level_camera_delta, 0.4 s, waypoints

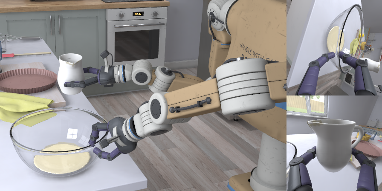R -220 468 1295, -99 15 9, 8 -8 99, 84, tips 0 -52 146, 0 49 147. L -106 540 957, -63 61 48, -49 -79 37, 6, tips 0 18 145, 0 -5 145. Camera 1540, 1 37 93, 100 -3 0

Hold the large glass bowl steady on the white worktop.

R506579535499499500486t500530497i500458491 L500499498501500501494t500476487i500528483
